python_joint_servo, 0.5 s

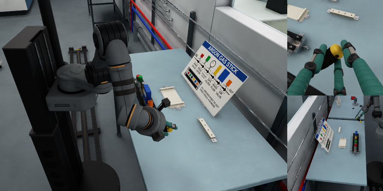R joints 27 37 34 120 30 70 -23, 479 -203 164, 47 54 -70, 88 -30 37, 38. Torso joints 787. Base. Camera 384 -911 846, -1 81 -59, 100 1 0
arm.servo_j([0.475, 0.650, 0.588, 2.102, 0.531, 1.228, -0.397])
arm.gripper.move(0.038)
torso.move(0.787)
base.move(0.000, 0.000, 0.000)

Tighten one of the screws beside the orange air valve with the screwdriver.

arm.servo_j([0.665, 0.568, 0.962, 1.947, 0.472, 1.780, -1.708])
arm.gripper.move(0.000)
